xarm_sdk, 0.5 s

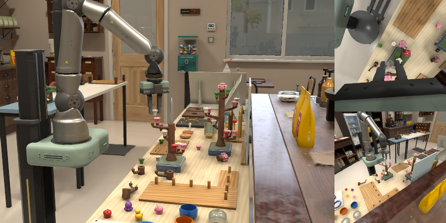R 378 70 223, 0 1 -100, 81 59 1, 25. Camera 740 -1422 526, -20 96 -19, 98 20 0
arm.set_servo_cartesian([377.5, 70.4, 223.4, 179.6, -0.1, 126.1])
arm.set_gripper_position(193)

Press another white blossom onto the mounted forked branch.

arm.set_servo_cartesian([389.0, -15.4, 244.0, 179.9, 0.2, 126.1])
arm.set_gripper_position(2)
